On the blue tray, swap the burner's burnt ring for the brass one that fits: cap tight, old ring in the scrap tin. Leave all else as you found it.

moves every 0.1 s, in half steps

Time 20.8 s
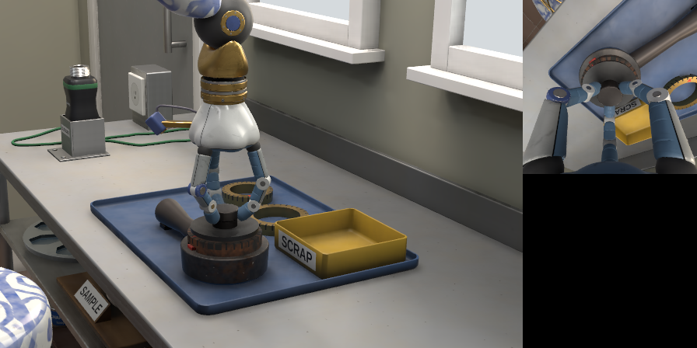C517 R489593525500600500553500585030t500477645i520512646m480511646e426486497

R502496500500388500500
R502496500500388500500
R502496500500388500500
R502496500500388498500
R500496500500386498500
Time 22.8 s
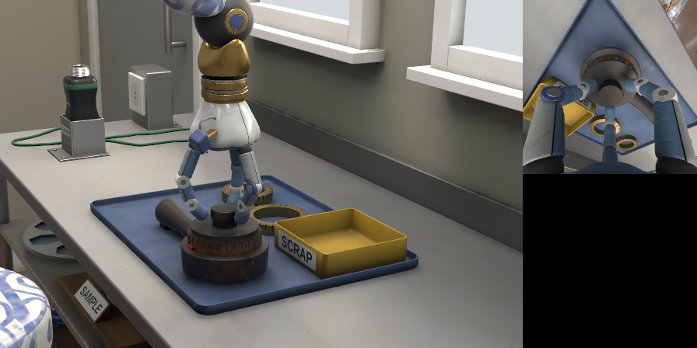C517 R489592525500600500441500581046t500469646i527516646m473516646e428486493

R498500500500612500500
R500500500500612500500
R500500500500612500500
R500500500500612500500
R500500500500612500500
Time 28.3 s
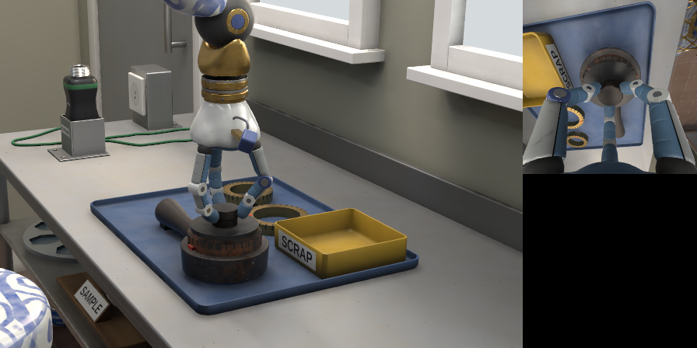C517 R489592525500600500402500518030t500478645i520512646m480511646e430486490

R500496498500442500500t500508497i489493495m512494495
R500496498500468500500t500499500i500500501m500500501
R500498498500506498500t500499500i501500500m499500500
R500498500500540500500t500499499i502500499m500501499
R500500500500572500500t500498500m500501499
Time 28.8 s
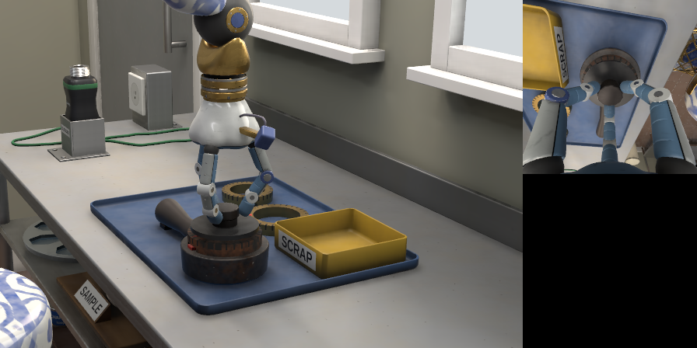C517 R489592525500600500400500496035t500475646i522513646m477512647e430485489

R500500500500594500500t500495500i504503500m496503499
R500500500500602500500t500495501i505503501m495503500
R500500500502604500500t500496501
R500500500502604500500
R498500500500604500500e491502517
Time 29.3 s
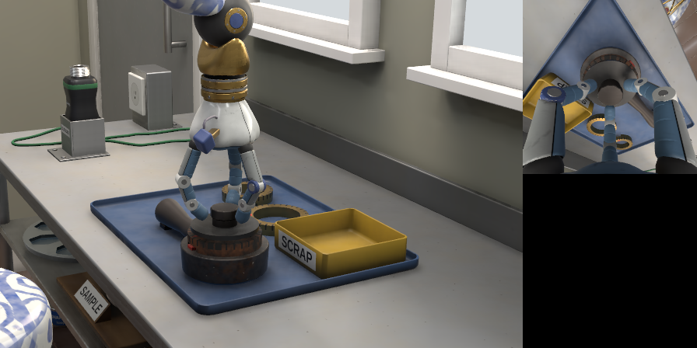C517 R489592525500600500436500577046t500470646i527516647m473516646e428486492

R498500500500604502500t500499500
R500500500500602502500
R502500500500602500500
R500500500500604500500
R498500500500604500500
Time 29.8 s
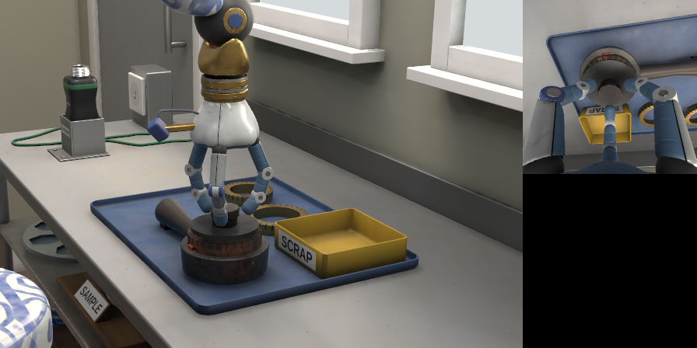C517 R489592525500600500525500597047t500469646i527516647m473516646e426486495

R500500500500604500500e489504519
R500500500500604500500
R500498500502602500500
R500498498502602500500
R500500500500604502500
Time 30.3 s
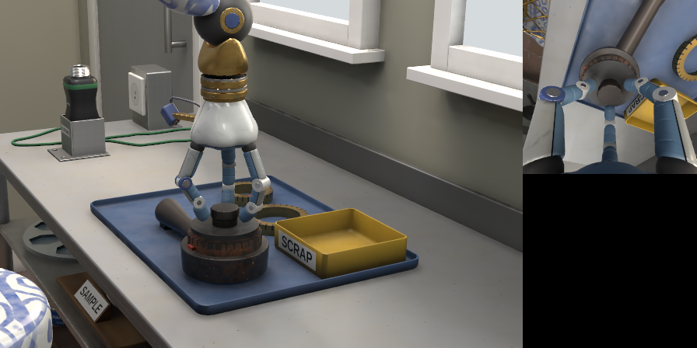C517 R489592525500600500590500544047t500469646i527516647m473516646e424487499

R500502502500604502500e490508527
R500500500500602500500
R498500500500592500500
R500500500500578500500t500502500i498498500m502499500
R500500500500556500500t500505500i496497500m504498500
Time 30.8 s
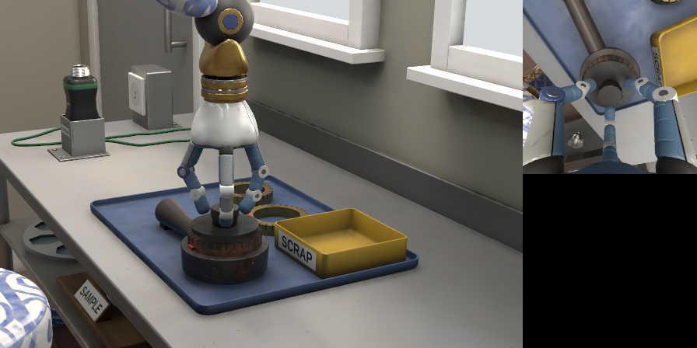C517 R489592525500600500587500451047t500469646i527516647m473516646e421489505

R500498500500536500500i496497500
R500500498500518500500t500505500i495497500m504498500
Rt500505500i495498500m504498500
R500500500t500505500i495498500m504498500
Rt500499500i500500499m504498500
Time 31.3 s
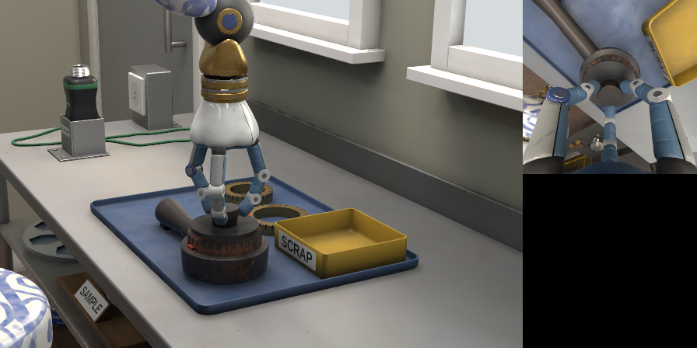C517 R489592525500600500578500437034t500475647i522513647m478513647e421489506

R500500500500496500500t500507497i490494495m508495496
R500500500500478500500t500520490i475485485m523486486
R500500500500454500500t500525488i470482481m528483482
R500498500500428500500m528485482
R500498498500410500500i472483482
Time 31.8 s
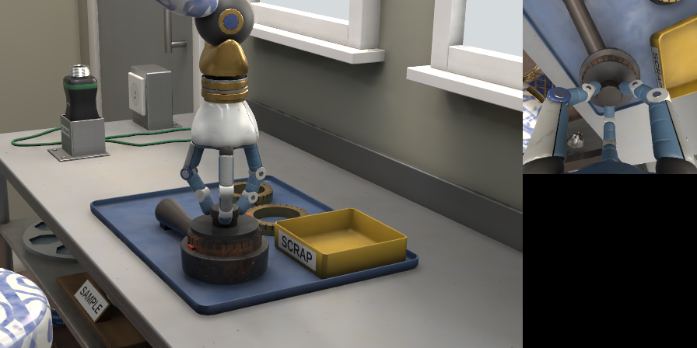C517 R489592525500600500593500464030t500477646i519512646m479511646e422488504

R500498498500400498500t500524487i471481480m530484480
R500498498500400498500t500528485i468480477m534482477e507494485
R502498500500400500500t500530483i465478473m536480473
R502498500500400500500t500531481i463477470m538479471
R502496500500398500500i463477471
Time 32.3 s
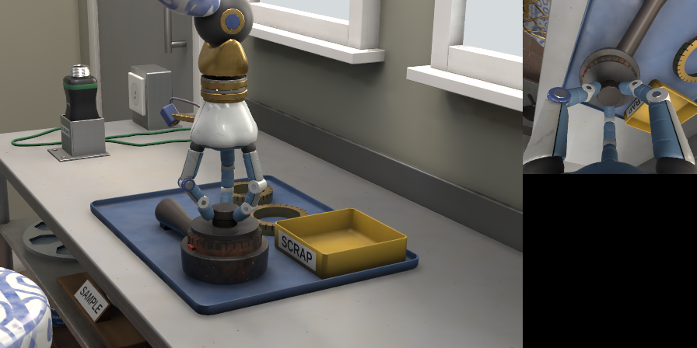C517 R489592525500600500585500552030t500477646i519512646m479511646e424487499

R502496500500398500500m538480471
R502496500500400500500
R502496500500400498500
R502496500500398498500
R502496500500398500500
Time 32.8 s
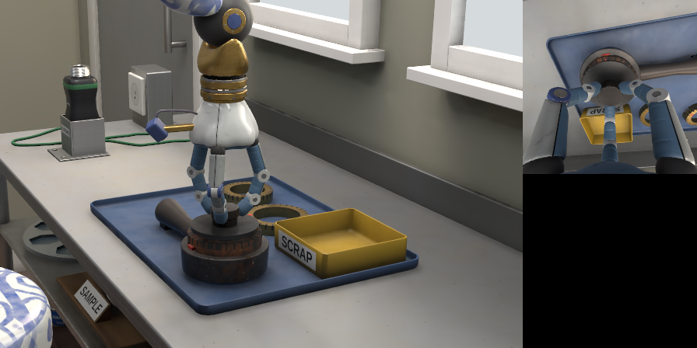C517 R489592525500600500508500600030t500478646i520512646m480512646e427486495

R502496500500400500500
R500496500500400500500
R500496500500400498500e502500494
R500496500500398498500
R500496502500398500500
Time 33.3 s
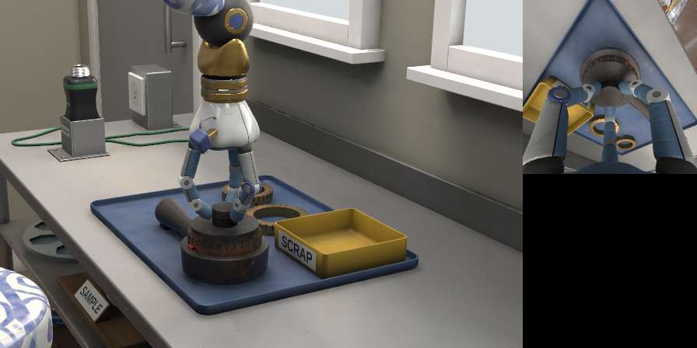C517 R489592525500600500425500566030t500478645i520512646m480512646e428486492

R500496500500400500500
R500496500500410498500
R500496500500422498500
R500494500500438500500
R500492500500456500500
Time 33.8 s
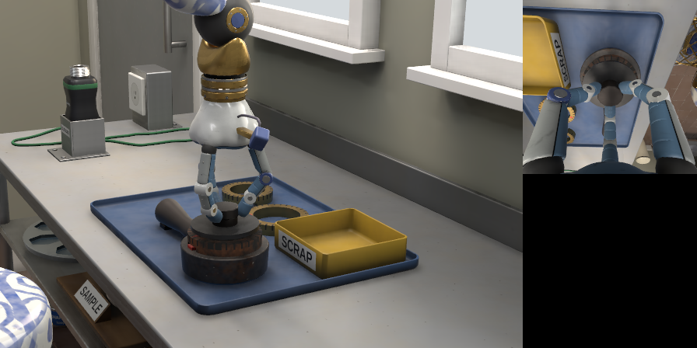C517 R489592525500600500400500495030t500478645i520512646m480512646e430485489

R500492500500472500500
R500490500500482500500t500529484i465479474m535480474
R500492500500490500500t500523488i470482480m530483480
Rt500526486i467480477m533481477
R500494498t500529483i464478472m536479472
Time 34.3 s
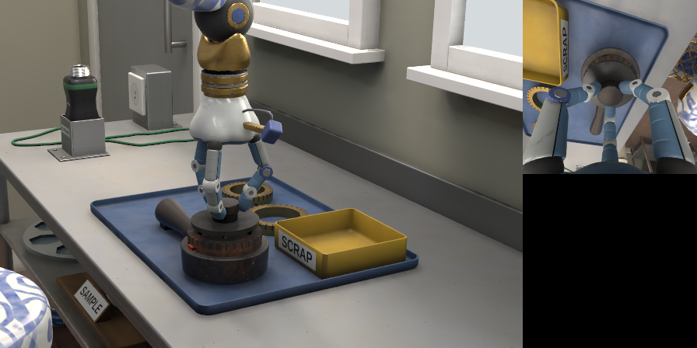C517 R489591525500600500402500479030t500478646i520512646m480512646e430485489

Rt500531482i463477470m537479470
hold
R500494500
R498486500
R494476504
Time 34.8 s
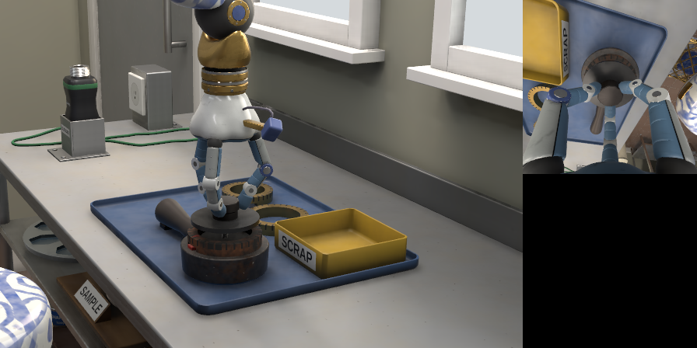C517 R489589525500600500402500480030t500478645i520511646m480512646e429485488

R487470515
R472472530
R453482549
R438492564
R431496573
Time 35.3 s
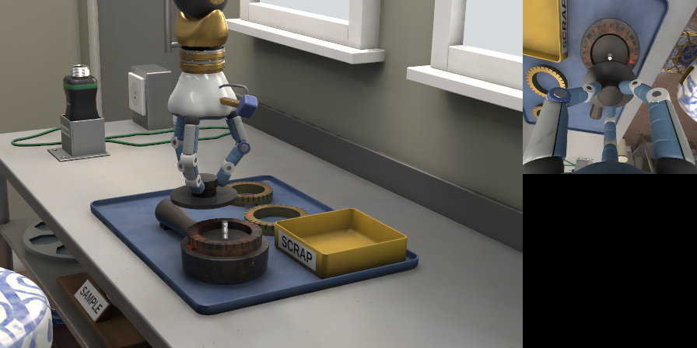C517 R480585535500600500402500480030t500478645i520511646m480512646e424483489

R427496575
R427496575
R427498577
R429498577
R429498575
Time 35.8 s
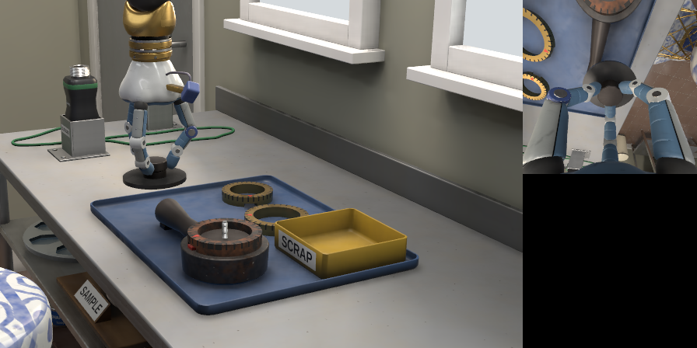C517 R463585553501600499402500480030t500478645i520511646m480512646e421484495

R433502571e486510537
R442514562
R457536545i462478470m537478470
R476558526
R491572511
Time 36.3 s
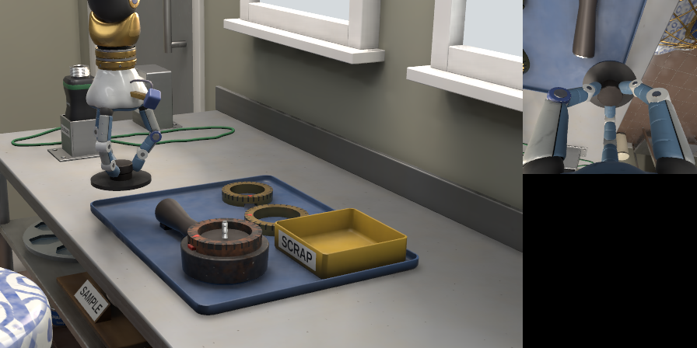C517 R447593569500600499402500480030t500478645i520512646m480512646e420488505

R496572502
R500556498
R502536498
R502522498
R500518500t500520491i475486486m525486485
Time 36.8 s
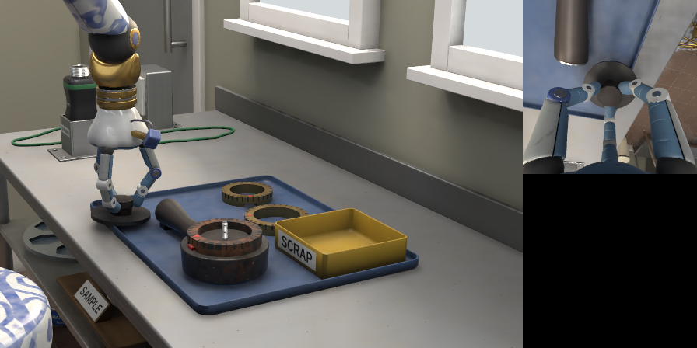C517 R447606570500600500402500480030t500477646i519511645m480511645e423492511

Rt500504499i496498500m505498499
R498512498t500501499i501502502m500502501
Rt500501498i501503502m500503501
Rt500501498i501503500m499503500
Rt500500499i502502500m499502500
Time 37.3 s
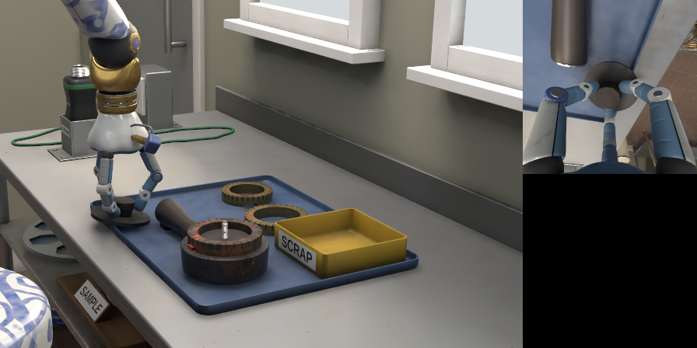C517 R447607570500600500402500480035t500473646i521512646m477513646e424493511

R500504498t500494500i508506501m494504500
Rt500492500i510507501m493504500
R500498498t500493501i512508502
R498492498t500497501i512508503m496502501
R498476498t500496501i514509502m495503501
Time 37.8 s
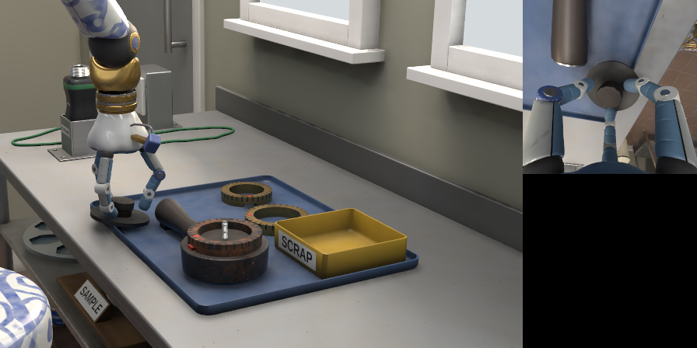C517 R447607570500600500402500480052t500465647i529517646m471517646e423492511

R500454498t500491500i517510500m492505500
R508436493t500486500m488507500
R517430481500502500500t500483500i510505500m486508500
R534438464500506500500t500483500i510505500m484509500
R554458442500508500500t500485500i510506500m486508500
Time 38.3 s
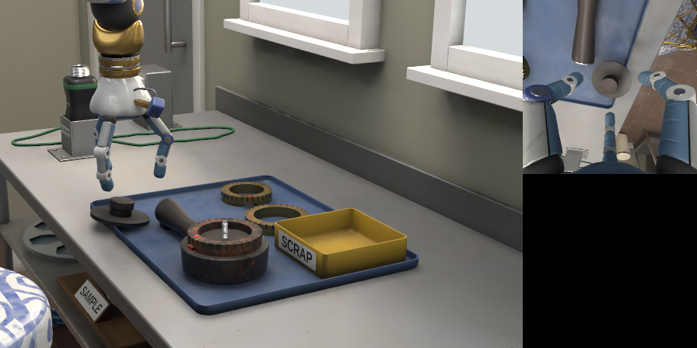C517 R451592566501600500402501482093t500446647i548528647m454527647e421487502

R567478427500510502500i507504500
R573490423498510502500
R575498421498510500500
R575500421498510498500
R575500421500510498500
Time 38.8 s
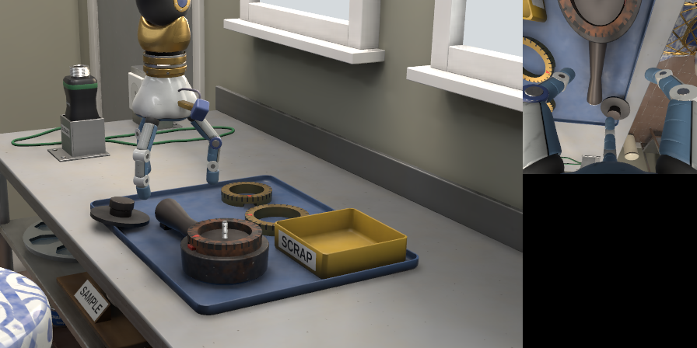C517 R469589546500600500400500491111t500437647i555532647m445532647e423484492

R575500421500510500500
R571500425498510500500e513502489
R562500434498510498500
R547500449500508498500
R532500466
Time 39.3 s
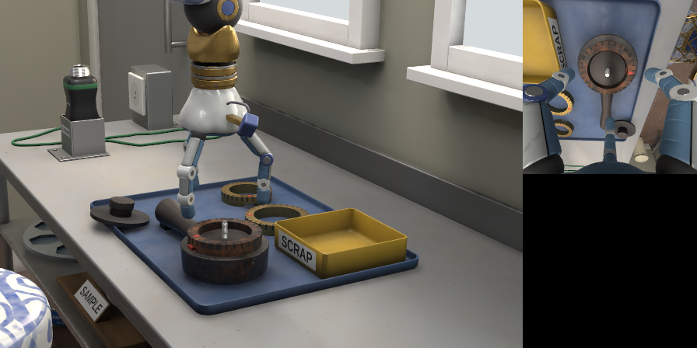C517 R486589527500600500400500499111t500437647i555532647m445532647e427485489

R519500483498502500500
R508498493
hold
R500500498
hold
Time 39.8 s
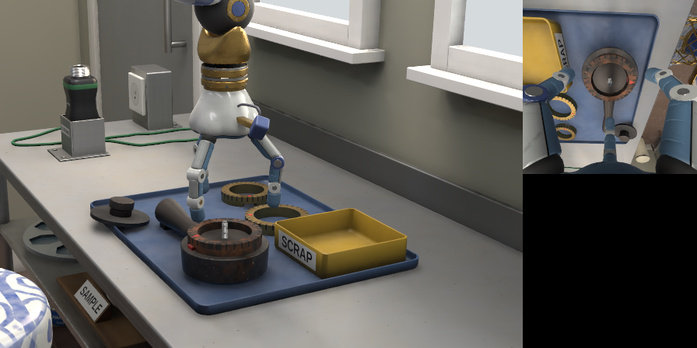C517 R489589525500600500400500500111t500437647i555532647m445532647e429485488

R500500500
hold
R500504500
R500510500
R500524500
R500538500
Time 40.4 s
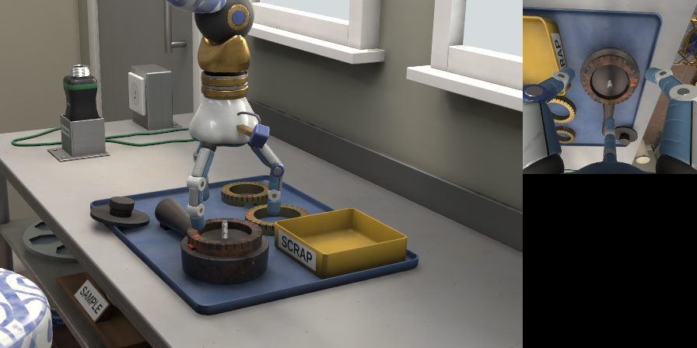C517 R489591525500600500400500500111t500437647i555532647m445532647e430485489

R500542502
R500536502
R498528500t500506500i496498500m503498500
R498518498
R500510500i496498500m504498500
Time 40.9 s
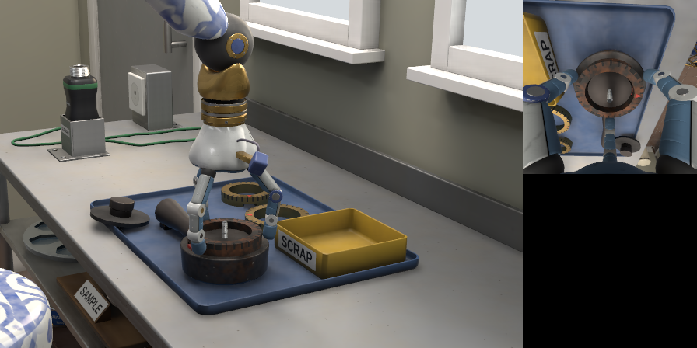C517 R489600525500600500400500500103t500442647i552530647m448530647e433488492

R500504500i496498500m504498500
R500502500i496498500m504498500
Rt500501500i496498500m504498500
Rt500502500i496497500m504498500
Rt500503500i501500500m499500500
Rt500506500i492495500m508495500
Rt500520498i473485496m526485496
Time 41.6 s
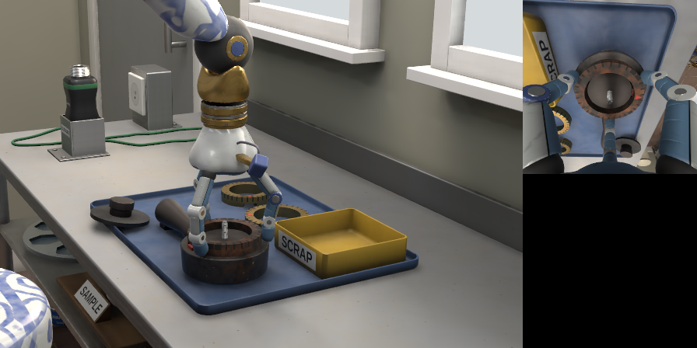C517 R489601525500600500400500500095t500444647i548528647m452528647e433488492

Rt500534494i457475487m542475487
Rt500537492i454474483m546474483
hold
R500494500
R500488500t500536492
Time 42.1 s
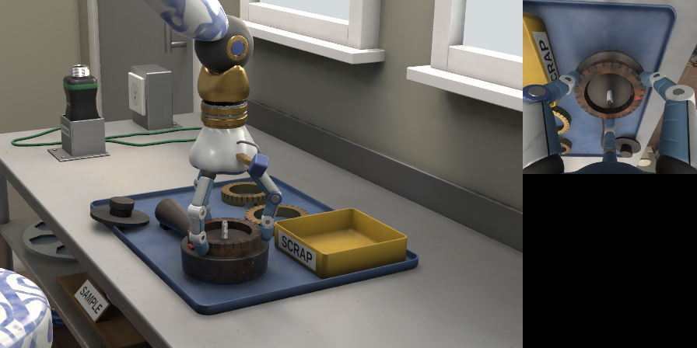C517 R489601525500600499400500500092t500446647i546527647m453527647e433488492

R502474500i455473483
R502458500502502500500
R512448501502504500500
R528450506500508500500
R553462512500512500500
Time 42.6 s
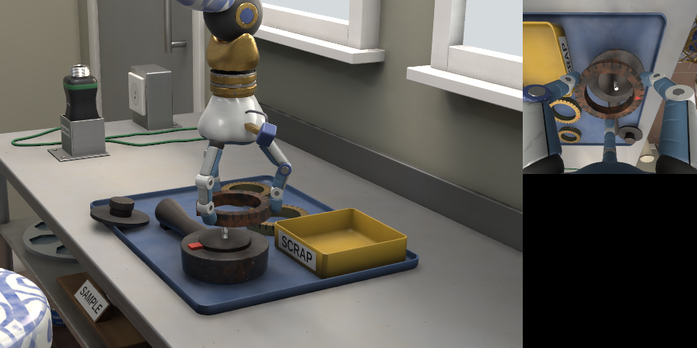C517 R493590526500600500400500505092t500446647i546527647m453527647e431486490

R575480515500518500500
R589498516500522500500
R594512520500524498500
R585518518500522498500
R573522515500520498500e552548533
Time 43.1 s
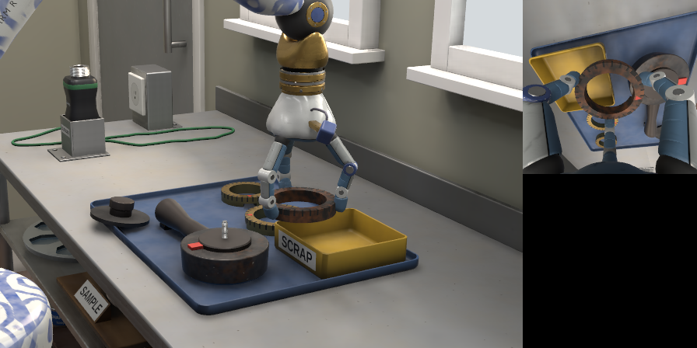C517 R516591530499600499403499524092t500446647i546527647m453527647e446496497

R555520510502518498500e538538526
R535514508502512498500
R518506503500506498500m546475483
hold
hold
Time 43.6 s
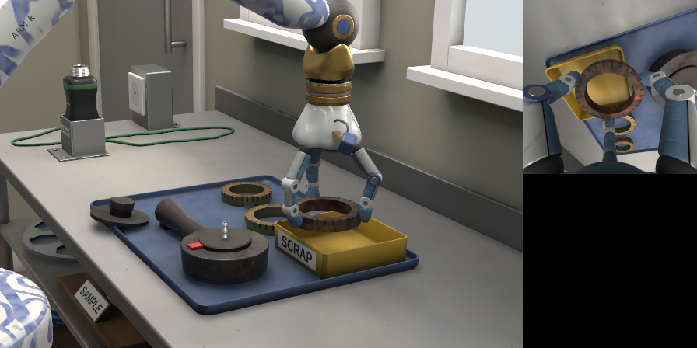C517 R523595532500600499405500531092t500446647i546527647m453527647e453503501

hold
hold
R506500504
R517502509
R531506518
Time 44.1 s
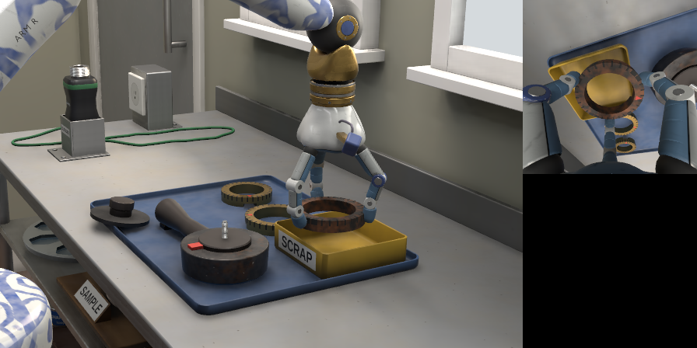C517 R525595533500600499405500531092t500446647i546527647m453527647e454504502

R540512525502502500500
R536520524
R525526514
R511536507m547476483
R504542502
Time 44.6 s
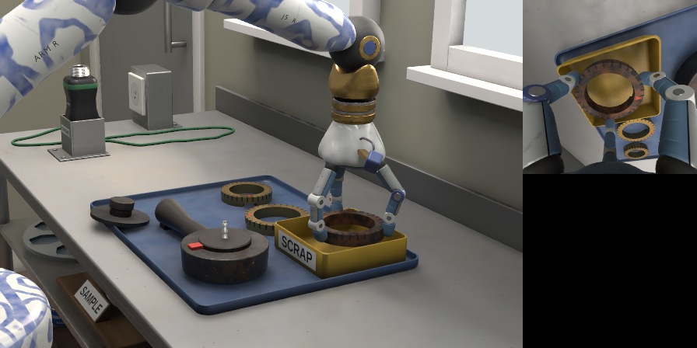C517 R532603537500600500405500532092t500446647i546527647m454527647e461514505

R500534500
R500524500
R498516500
R498512500t500527496i465479490m536481490
R500506500t500509499i487492499m513493499
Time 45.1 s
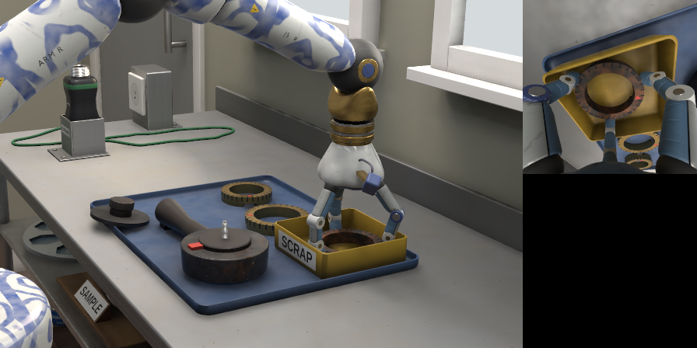C517 R532610537500600500405500532092t500446647i547527647m454527647e463516506

R500502500t500499500i500500501m499500500
Rt500499500i501500500m499501500
Rt500499500i501501500m499501500
Rt500499500i501501500m499501500
Rt500497500i502501500m497502500
Rt500497500i503501500
R500496500i502501500m499501500
R500490500
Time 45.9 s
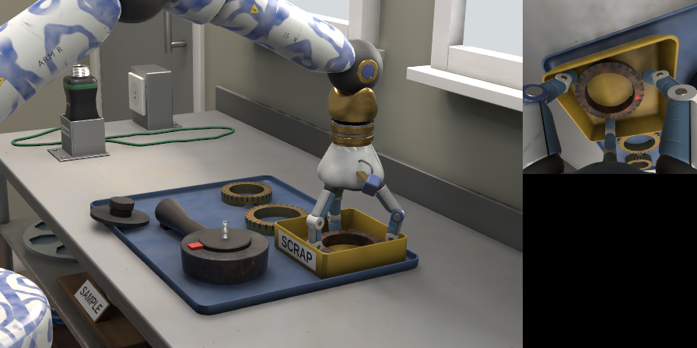C517 R532609537500600500405500532103t500440646i551530647m449530647e463516506

R500474498
R500460498t500498500i502501500m498501500
R496448502t500496500i504502500m496502500
R493446511
R480458527500498500500m497501500
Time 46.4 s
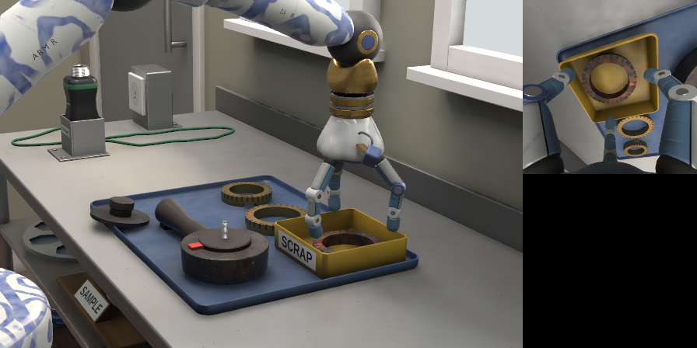C517 R531600538500600500405500532108t500437646i554531647m447532647e460512505

R465474544
R450488563500496500500e470490530
R441496574500496502500e468494536
R437500580500494502500
R441498576500494500500
